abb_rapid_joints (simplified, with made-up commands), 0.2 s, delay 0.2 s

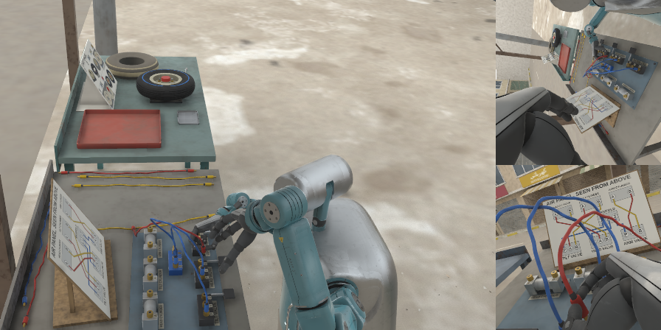R joints -18 32 37 136 85 -64 34, 371 -275 960, 14 84 -53, 99 -17 0, 2, tips 18 35 106, 18 58 108, 7 46 63. L joints 149 54 -70 83 125 -102 -49, 388 277 1392, 58 5 -81, 0 100 6, 96, tips 15 12 123, 21 -106 124, 4 -106 125. Torso joints 265. Base. Camera 518 1240 2153, -16 -86 -49, -99 14 7
T_ROB_R: MoveAbsJ [-18.4,32.4,36.7,135.9,85.4,-63.8,33.9], v10, fine, tool0;
T_ROB_R: g_MoveTo 2.0;
T_ROB_R: Set_thumb [17.6,34.7,106.5];
T_ROB_R: Set_index [18.4,57.8,107.6];
T_ROB_R: Set_middle [6.5,45.6,62.9];
T_ROB_L: MoveAbsJ [148.8,54.4,-70.0,83.3,125.1,-101.6,-48.9], v10, fine, tool0;
T_ROB_L: g_MoveTo 96.0;
T_ROB_L: Set_thumb [15.2,12.0,123.1];
T_ROB_L: Set_index [21.2,-105.7,124.2];
T_ROB_L: Set_middle [4.1,-106.3,125.3];
Set_torso [264.9];
Set_base [0.0,0.0,0.0];

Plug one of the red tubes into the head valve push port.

T_ROB_R: MoveAbsJ [-19.0,29.3,31.4,132.2,82.7,-60.8,27.7], v150, fine, tool0;
T_ROB_R: g_MoveTo 0.0;
T_ROB_R: Set_thumb [17.6,43.7,101.5];
T_ROB_R: Set_index [20.4,47.8,101.6];
T_ROB_R: Set_middle [6.5,45.6,61.9];
Set_base [0.1,-0.2,0.0];
